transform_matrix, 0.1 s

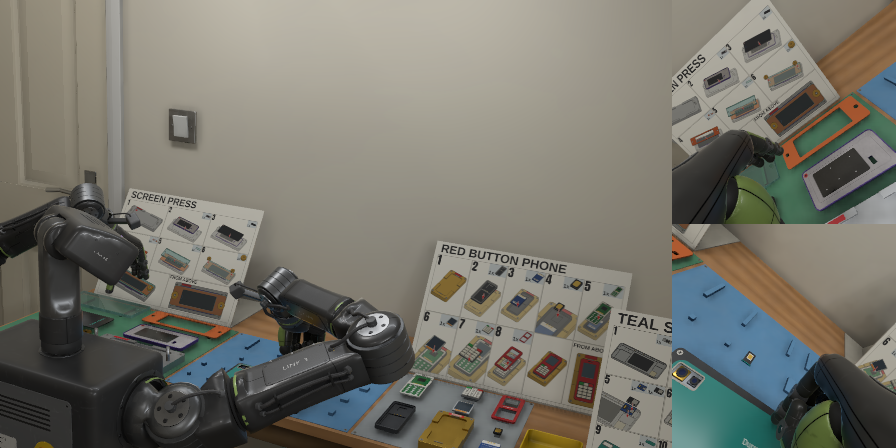R 446 -201 59, 0 0 -100, 100 0 0, 0, tips 21 44 80, 18 45 124, 6 44 75, -10 40 67, -22 39 59. L 472 235 147, 0 0 -100, -100 0 0, 96, tips 15 12 123, 21 -106 124, 4 -106 125, -13 -107 122, -28 -104 102. Base. Camera -855 -837 726, 89 39 -25, 41 -91 6
right matrix: 0.000 1.000 0.001 0.446 1.000 0.000 -0.002 -0.201 -0.002 0.001 -1.000 0.059; gripper: 0.000; thumb: 0.021 0.044 0.080; index: 0.018 0.045 0.124; middle: 0.006 0.044 0.075; ring: -0.010 0.040 0.067; little: -0.022 0.039 0.059
left matrix: 0.001 -1.000 -0.002 0.472 -1.000 -0.001 0.000 0.235 0.000 0.002 -1.000 0.147; gripper: 0.096; thumb: 0.015 0.012 0.123; index: 0.021 -0.106 0.124; middle: 0.004 -0.106 0.125; ring: -0.013 -0.107 0.122; little: -0.028 -0.104 0.102
base: 0.000 0.000 0.000

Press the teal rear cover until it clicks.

right matrix: -0.001 1.000 0.000 0.430 1.000 0.001 -0.002 -0.177 -0.002 0.000 -1.000 0.063; thumb: 0.021 0.045 0.081; index: 0.017 0.047 0.125; ring: -0.010 0.040 0.066; little: -0.022 0.039 0.060
left matrix: 0.001 -1.000 -0.001 0.472 -1.000 -0.001 -0.001 0.235 0.001 0.001 -1.000 0.147
